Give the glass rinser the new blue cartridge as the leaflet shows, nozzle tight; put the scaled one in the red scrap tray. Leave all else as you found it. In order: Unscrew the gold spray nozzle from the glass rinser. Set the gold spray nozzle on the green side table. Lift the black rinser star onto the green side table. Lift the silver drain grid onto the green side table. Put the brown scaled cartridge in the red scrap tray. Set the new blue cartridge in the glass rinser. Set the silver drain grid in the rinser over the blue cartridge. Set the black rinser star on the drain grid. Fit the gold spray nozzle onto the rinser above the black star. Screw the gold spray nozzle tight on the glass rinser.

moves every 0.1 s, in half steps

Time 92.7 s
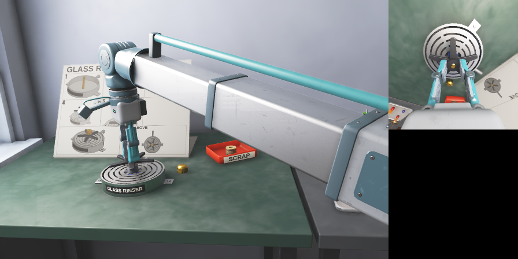C517 R455572445500600500448500585028e472519427

R500520500
hold
hold
R500504500500500500518
hold
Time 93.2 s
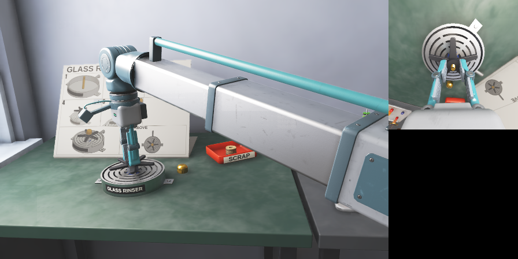C517 R455573445500600500448500585028e472521427

hold
R500502500
hold
hold
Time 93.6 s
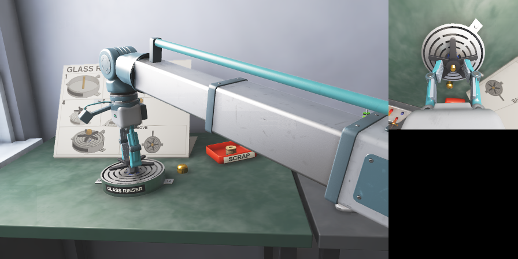C517 R455574445500600500448500585046e472521427

hold
hold
R500474500
R504448501
R521436509
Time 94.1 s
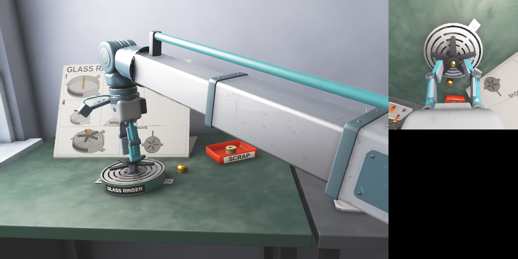C517 R455569445500600500448500585046e472518427

R543446520
R575466532
R600484542
R613508548
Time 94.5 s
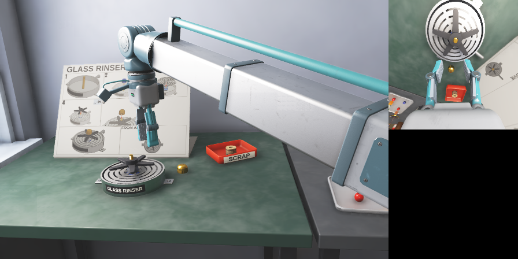C517 R468563450500600500448500585046e481512431

R613530548
R592558538
R567578528
R537580517
